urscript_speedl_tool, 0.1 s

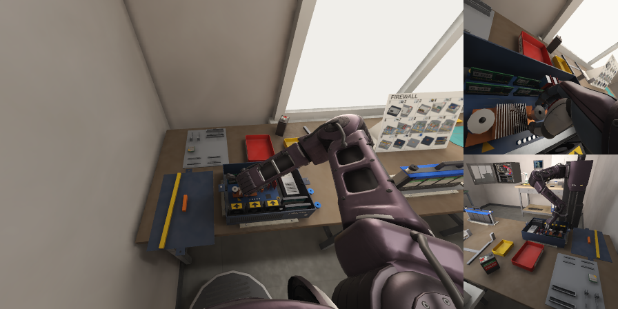R 95 590 344, -1 100 -1, 59 2 81, 28, tips 13 19 104, 20 60 105, 5 60 105, -8 33 52, -18 33 47. Base. Head -12 48. Camera 649, 0 74 67, 100 0 0

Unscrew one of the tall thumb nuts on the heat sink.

speedl(in_tool([-0.007, 0.005, 0.001, -0.03, 0.00, 2.06]), a=5)
rq_move(164)
set_thumb([0.000, 0.000, 0.000])
set_index([0.000, 0.000, 0.000])
set_middle([0.000, 0.000, 0.000])
set_ring([0.000, 0.000, 0.000])
set_little([-0.003, 0.000, 0.011])
set_base([0.000, 0.000, 0.00])
set_head([0.00, 0.00])
